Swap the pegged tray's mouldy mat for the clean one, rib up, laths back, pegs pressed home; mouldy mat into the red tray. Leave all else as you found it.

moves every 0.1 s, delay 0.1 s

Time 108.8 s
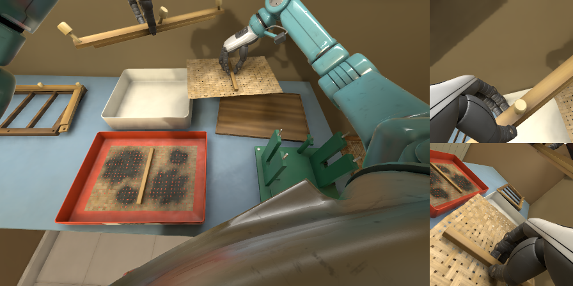C557 R513585381493600500400493500009t515533624i524556625m506558625e573556325 L459539357502600508555505417024t516473624i524435625m507435625e432521277 E474557

B501503501
B501502501
B501502501
B501502500
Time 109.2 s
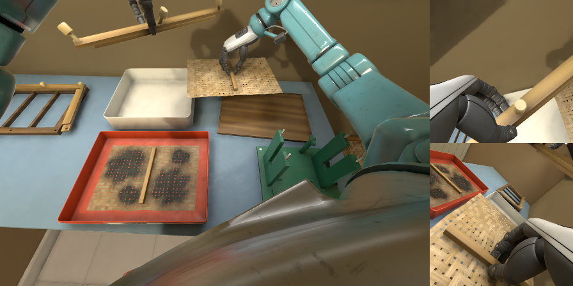C557 R513585381493600500400493500009t515533625i524556625m507558626e573556325 L459539357502600508555505417024t516473624i524435625m507435625e432521277 E474557

B501502500
hold
B501501501
hold
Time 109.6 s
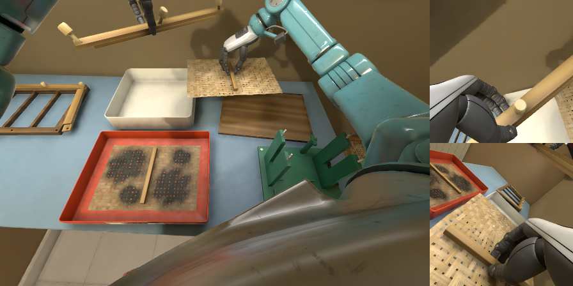C557 R512585381493600500400493500009t515533625i524556625m507558626e573556325 L459539357502600508555505417024t516473624i524435625m507435625e432521277 E474557

hold
hold
B501501500
B501503501
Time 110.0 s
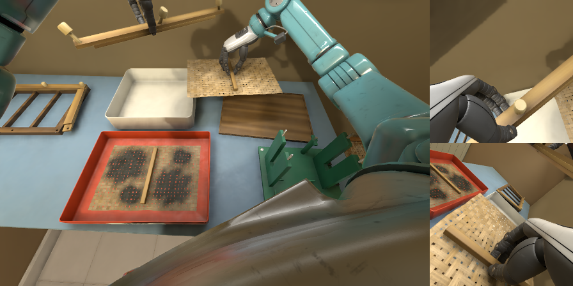C557 R512585381493600500400493500009t515533625i524556625m507558626e573556325 L459539357502600508555505417024t516473624i524435625m507435625e432521277 E474557

Lt500482495 B502505502
B503506502
B504506502
B504507503
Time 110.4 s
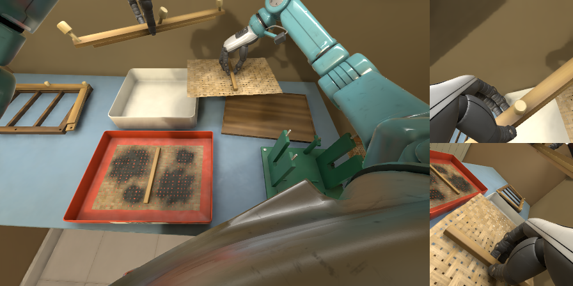C557 R513585381493600500400493500009t515533625i524556625m507558626e573556325 L459539357502600508555505417024t515473624i524435625m507435625e432521277 E474557

B504508503
B504509503
B504509504
B505509504
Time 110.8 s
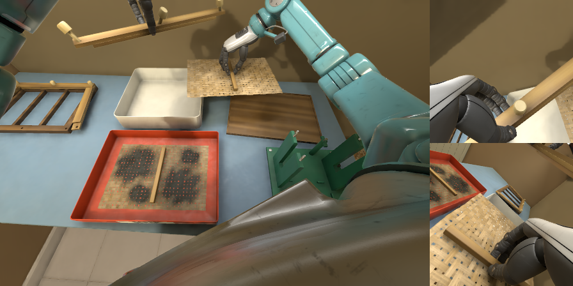C557 R513585381493600500400493500009t515533625i524556625m507558626e573556325 L459539357502600508555505417024t515473624i524435625m507435625e432521277 E474557

B505508503
B505508503
B504508503
B504508503
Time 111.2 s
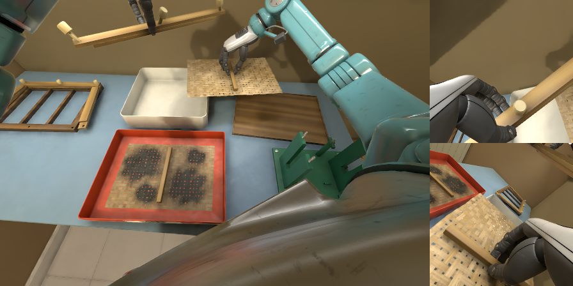C557 R512585381493600500400493500009t515533625i524556625m507558626e573556325 L459539357502600508555505417024t515473624i524435625m507435625e432521277 E474557

B503507503
B503505502
B502504501
B501503501
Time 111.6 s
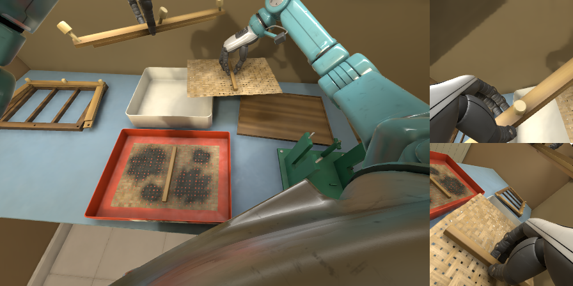C557 R512585381493600500400493500009t515533625i524556625m507558626e573556325 L459539357502600508555505417024t515473624i524435625m507435625e432521277 E474557

hold
hold
Lt502482495 B501500500
hold
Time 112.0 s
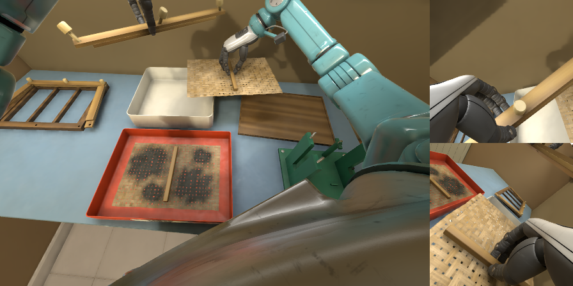C557 R512585381493600500400493500009t515533625i524556625m507558626e573556325 L459539357502600508555505417024t515473624i524435625m507435625e432521277 E474557

B501502501
hold
B501502501
B501502501
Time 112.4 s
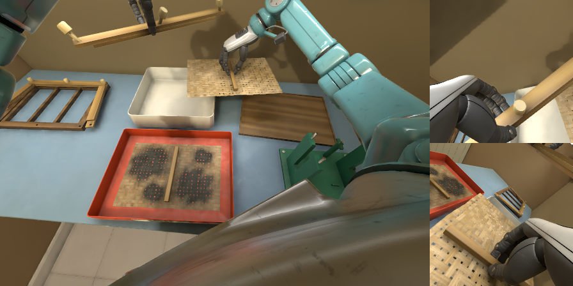C557 R513585381493600500400493500009t515533625i524556625m507558626e573556325 L459539357502600508555505417024t515473624i524435625m507435625e432521277 E474557

B501503501
B502503501
B502503501
B502504501
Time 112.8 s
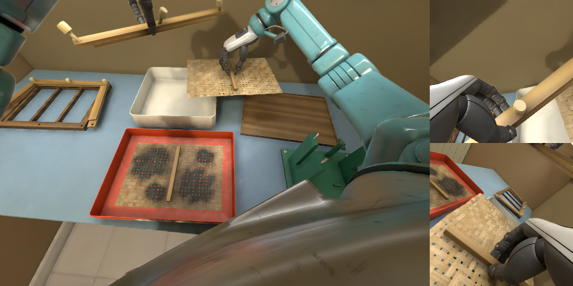C557 R513585381493600500400493500009t515533625i524556625m507558626e573556325 L459539357502600508555505417024t515473624i524435625m507435625e433521277 E474557

B502504501
B502504502
B502504502
B502505502
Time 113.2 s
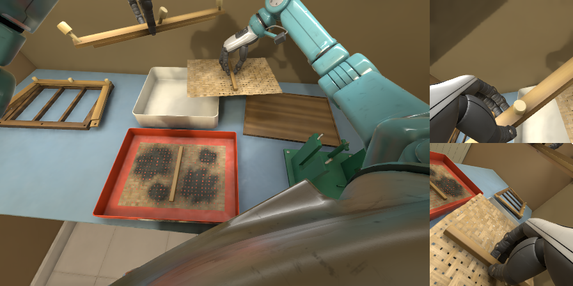C557 R512585381493600500400493500009t515533625i524556625m507558626e573556325 L459539357502600508555505417024t515473624i524435625m507435625e433521277 E474557

B503505502
B503505502
B502504501
B502504501
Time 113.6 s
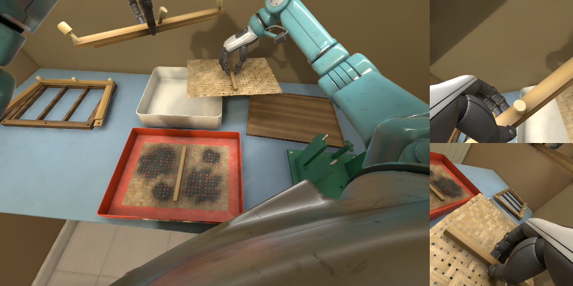C557 R513585381493600500400493500009t515533625i524556625m507558626e573556325 L459540357502600508555505417024t515473624i524435625m507435625e432521277 E474557

B503505502
B503505502
B502504502
B502504502
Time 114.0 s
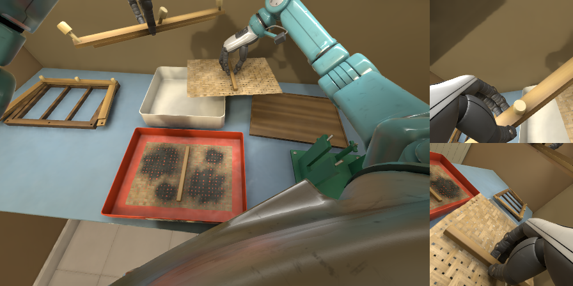C557 R513585381493600500400493500009t515533625i524556625m507558626e573556325 L459540357502600508555505417024t515473624i524435625m507435625e433521277 E474557

Lt503482495 B502504501
B502504501
B502504502
B502503502
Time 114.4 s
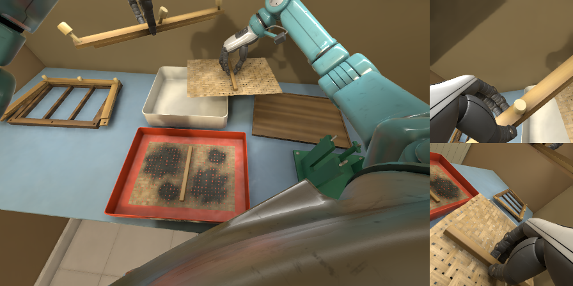C557 R512585381493600500400493500009t515533625i524556625m507558626e573556325 L459539357502600508555505417024t516473624i524435625m507435625e432521277 E474557

B501503501
B501503501
B501502501
B501502501
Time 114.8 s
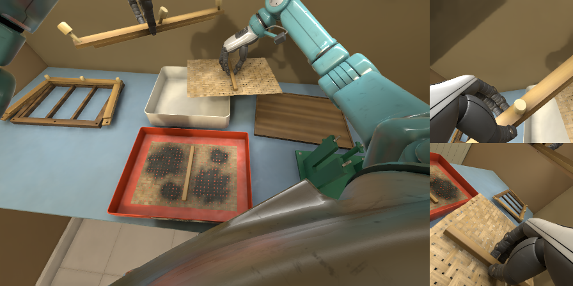C557 R513585381493600500400493500009t515533625i524556625m507558626e573556325 L459539357502600508555505417024t516473624i524435625m507435625e432521277 E474557

hold
B501501500
hold
hold
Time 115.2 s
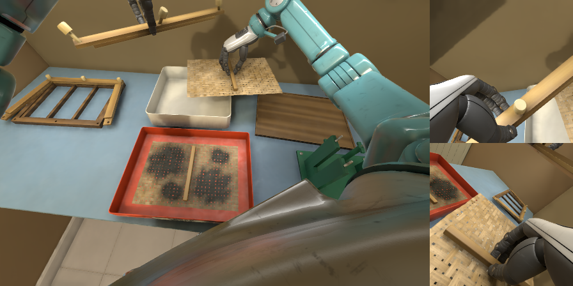C557 R512585381493600500400493500009t515533625i524556625m507558626e573556325 L459539357502600508555505417024t516473624i524435625m507435625e432521277 E474557

B500501500
B501502501
B502503501
B503503501
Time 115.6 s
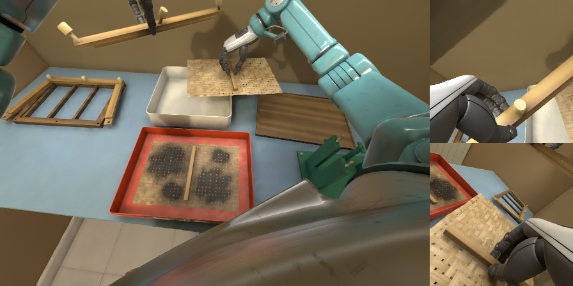C557 R512585381493600500400493500009t515533625i524556625m507558626e573556325 L459539357502600508555505417024t516473624i524435625m507435625e432521277 E474557

B504504502
B504506503
B504507503
L499499499 B505507503
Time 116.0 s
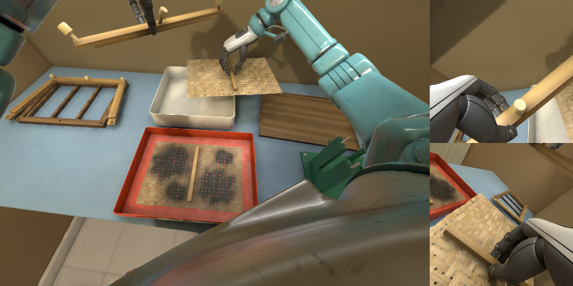C557 R513585381493600500400493500009t515533625i524556625m507558626e573556325 L459539357502600508555505417024t516473624i524435625m507435625e432521277 E474557

B506508503
B506508503
Lt501482495 B506508503
B506508503
